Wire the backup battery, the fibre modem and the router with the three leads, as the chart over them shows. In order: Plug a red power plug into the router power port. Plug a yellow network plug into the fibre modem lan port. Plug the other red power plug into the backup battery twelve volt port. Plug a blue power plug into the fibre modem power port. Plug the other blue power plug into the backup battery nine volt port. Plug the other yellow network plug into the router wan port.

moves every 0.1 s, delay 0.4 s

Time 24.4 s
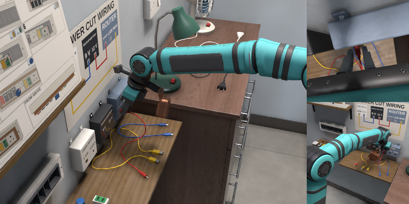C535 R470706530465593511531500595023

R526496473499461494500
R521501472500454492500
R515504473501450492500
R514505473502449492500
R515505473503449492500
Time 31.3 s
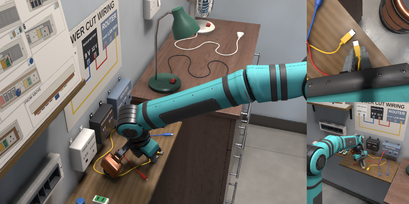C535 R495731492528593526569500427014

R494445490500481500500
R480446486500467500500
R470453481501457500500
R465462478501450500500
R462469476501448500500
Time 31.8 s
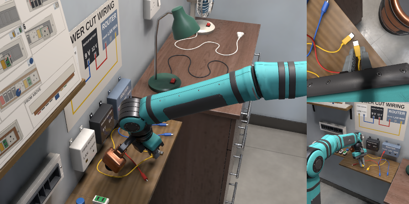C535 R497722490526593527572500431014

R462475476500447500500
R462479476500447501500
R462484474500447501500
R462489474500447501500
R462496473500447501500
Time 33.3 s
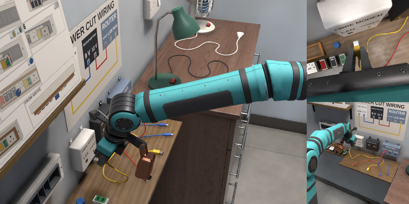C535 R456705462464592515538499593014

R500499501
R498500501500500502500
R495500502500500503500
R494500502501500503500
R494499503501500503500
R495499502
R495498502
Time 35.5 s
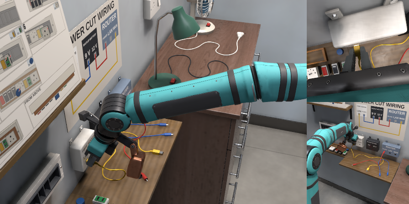C535 R448707464460591513531500595014

hold
hold
R502498501500500500512
hold
R502498501
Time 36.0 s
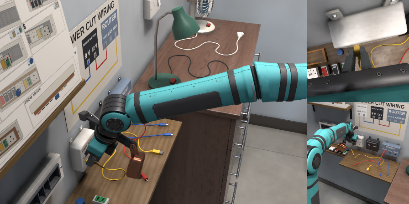C535 R448707464459590513531500595014

hold
R503497500
R508488498
R517478495500502500497
R535477492500510500500
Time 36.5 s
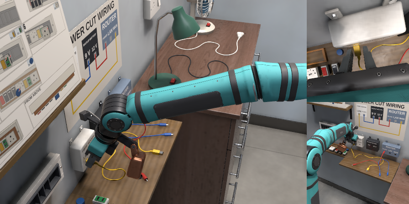C535 R448707464459590513531500595026

R551484489500520499500
R559493490499534499500
R559499492499544499500
R553502495499550499500
R548503497500552499500
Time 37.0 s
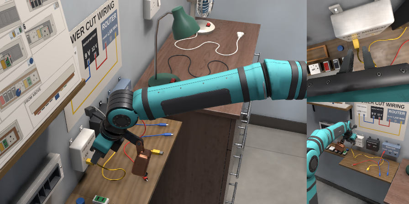C535 R454701462460590516536500593023

R541503499500553499500
R536504501500553499500
R530506502499553499500
R526508502499553500500
R522509502499553500500
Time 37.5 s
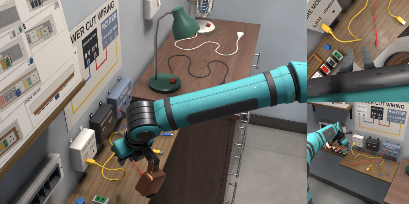C535 R475701459475591533580500560023

R520510501499553500500
R519508501499552499500
R519506500499552500500
R520503500499552500500
R521500498500553500500
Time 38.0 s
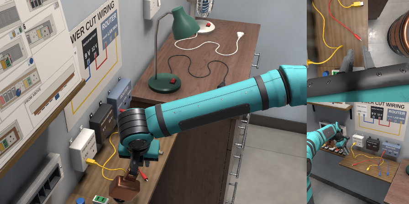C535 R488704459508591540598501480023

R521499498500553500500
R520499497500552500500
R516499498499552501500
R513499499499552501500
R506501500500552501500
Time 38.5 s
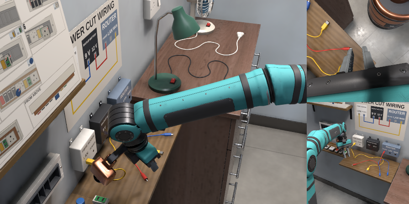C535 R496707459532592523557500418023

R501505502500552500500
R493510504500552500500
R488515506500552501500
R483519508500549501500
R482520508501544501500
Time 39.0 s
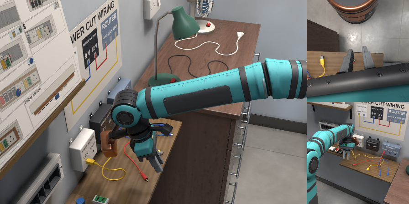C535 R501707458538592494485500401023

R483518508501536501500
R486514506501528501500
R491507504500517501500
hold
hold
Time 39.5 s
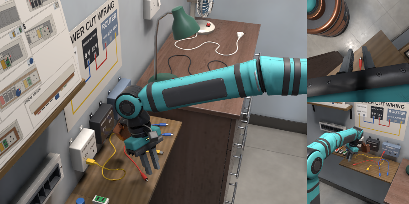C535 R496713461526592473428500431023

hold
R501499500
hold
R499503505500499500504
R496510513
R492519521
R491527525
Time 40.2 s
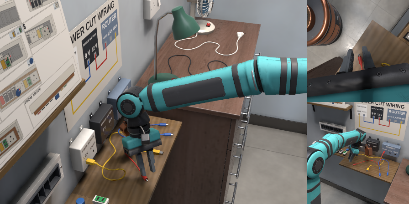C535 R492717462518593467413500451023

R492528522
R496524515
R498518508
R500512503
R501507501
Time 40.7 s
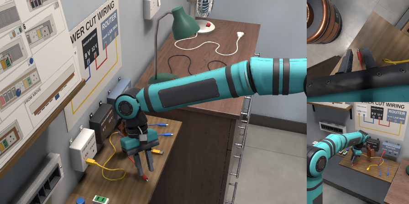C535 R490723468519593467413500451027

R501504500
hold
hold
hold
R500498500500500500473
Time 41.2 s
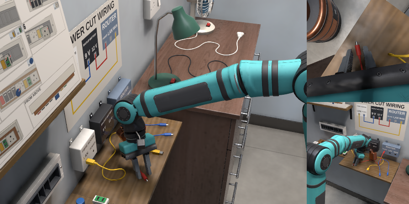C535 R489731472519593467413500451027

hold
hold
R501499500
R502497499
R506486498
R509472498500501500500
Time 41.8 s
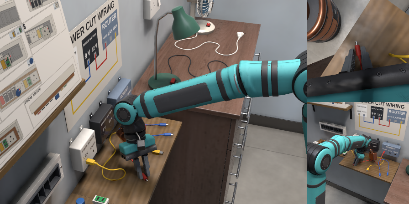C535 R488731472519593467413500451016

R507455502501510499500
R502445508501520498500
R494447515501534497500
R488455520500544496500
R485465524500551495500
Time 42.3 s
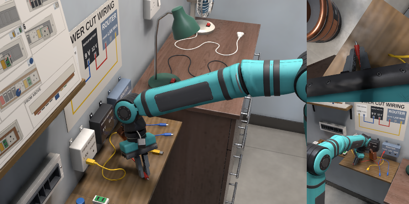C535 R489728471519593467413500451011

R484472525499553494500
R484477526498553495500
R484480526498553495500
R484483526497553496500
R484486526497553496500
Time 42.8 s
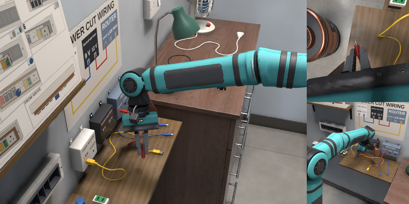C535 R487708477506593462400505496011

R484490527496553497500
R484495528496553498500
R485501529495553498500
R485507529495553499500
R487512527495550500500
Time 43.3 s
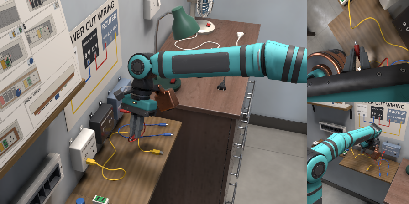C535 R480701488483592463426513566011

R488514525496545501500
R491514520497537501500
R493512515498528501500
R496507509499517501500
R499503504
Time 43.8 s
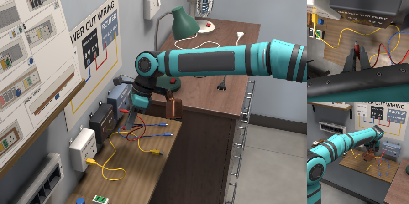C535 R473702500463590478493521598011

hold
hold
hold
hold
R498499500
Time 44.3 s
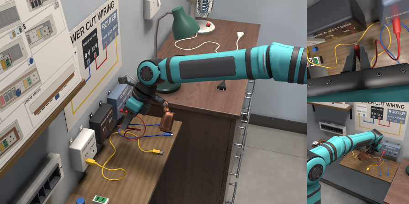C535 R470707506456589491530524592011

R496499501
R494499501
R494499502
R495499501
R495499502
R494499502
R494498502
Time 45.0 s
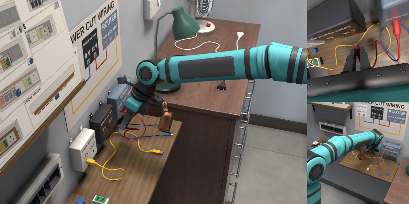C535 R469707507456589491530524592011

R494498502
R494498501
R494499501
R494499501
R494499502
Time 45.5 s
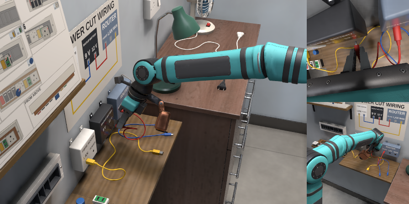C535 R467707508456589491530524592011

R494499503
R493499503
R492499503
hold
hold
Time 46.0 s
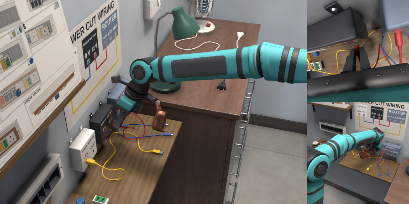C535 R464706508456589491530524592011

hold
R500499500
R502499500
R503499499
hold
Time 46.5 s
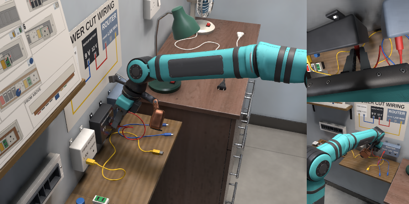C535 R463706509457590490530524592011

hold
R501498500500500500500
hold
hold
hold
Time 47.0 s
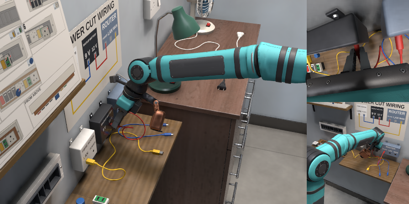C535 R463707509455589491530524592011

hold
hold
hold
hold
R501499499500500500513
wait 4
R506492500
